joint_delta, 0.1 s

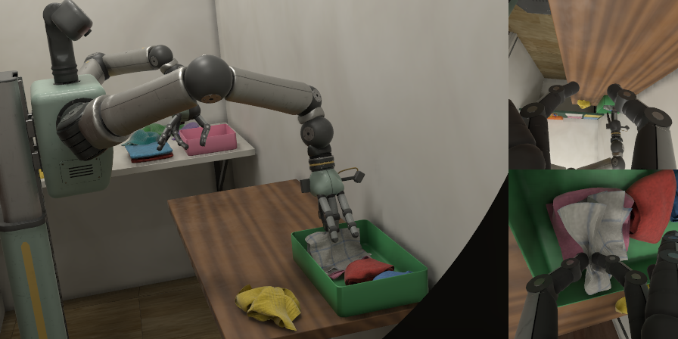R joints 120 42 -138 84 -74 13 -142, 578 -447 84, -1 -25 -97, -4 -97 25, 1, tips 0 -14 145, 23 86 142, 0 5 146, -23 78 145. L joints 121 75 -107 131 -61 32 -22, 403 190 195, 0 -57 -82, 100 -1 0, 34, tips 0 27 145, 23 -102 129, 0 -25 147, -23 -102 129. Torso joints 648. Base. Camera -3 -1859 686, 27 92 -27, 95 -30 -9

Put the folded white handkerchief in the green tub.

R483513507496522505495499t500508497i500503498m500489495r500500500 L500500500500500500500501t500499500i500499499m500500500r500500501 B500500500
